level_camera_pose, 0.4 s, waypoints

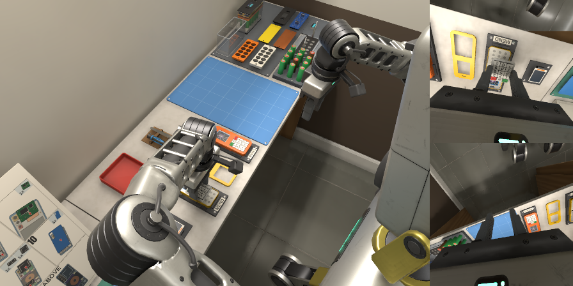R 263 587 563, 0 100 0, -66 0 -76, 35. L -19 698 399, -1 100 1, -50 0 -86, 38. Base. Camera 759, 2 79 61, 100 -3 0
R566647391500600500434500424035 L495675350499600501450500414038 B500500500

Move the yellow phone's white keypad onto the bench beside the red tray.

R565647391 L459674342500600501449500414028
